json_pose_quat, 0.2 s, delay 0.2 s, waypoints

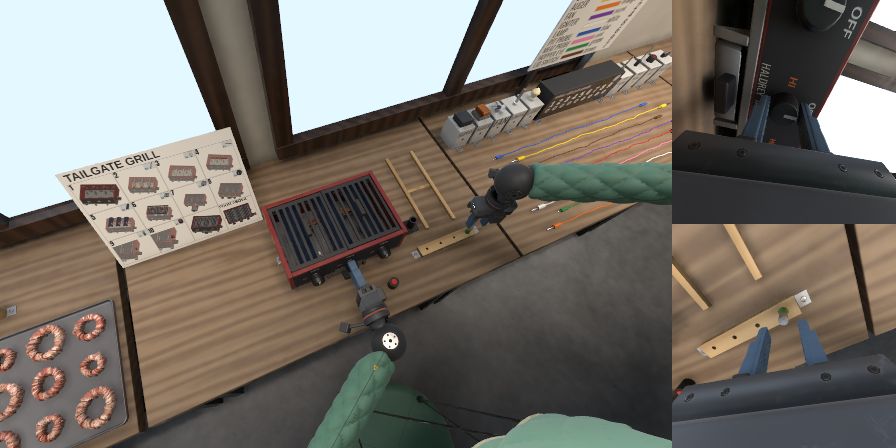R 550 -415 84, 0 0 -100, -27 -96 0, 36. L 568 -9 88, 100 -1 0, 0 6 100, 35. Base. Camera 331 186 905, 41 -23 -88, -41 -91 4
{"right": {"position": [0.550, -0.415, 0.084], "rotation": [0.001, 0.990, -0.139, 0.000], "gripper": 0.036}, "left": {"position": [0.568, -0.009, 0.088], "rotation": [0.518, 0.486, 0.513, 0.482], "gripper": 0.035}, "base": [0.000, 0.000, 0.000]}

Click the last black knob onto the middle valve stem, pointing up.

{"right": {"position": [0.551, -0.415, 0.082], "rotation": [0.000, 0.990, -0.139, -0.001]}, "left": {"position": [0.566, -0.008, 0.088], "rotation": [0.517, 0.486, 0.513, 0.483], "gripper": 0.025}}
